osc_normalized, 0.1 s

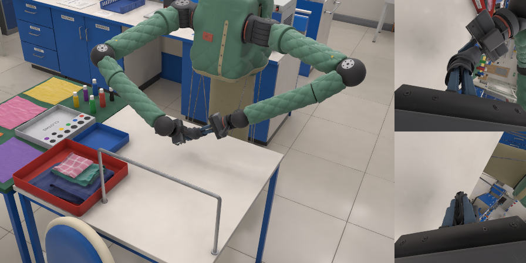R 594 103 87, -75 16 -64, -61 -54 58, 13. L 580 160 128, 25 -83 -50, -5 -52 85, 7. Base. Camera 2056 918 1242, -74 -39 -56, -49 87 4

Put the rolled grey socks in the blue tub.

[0.000, 0.000, 0.000, 0.000, 0.000, 0.000, 0.86, -0.004, 0.019, 0.010, 0.000, 0.000, 0.000, 0.84, 0.000, 0.000, 0.000]
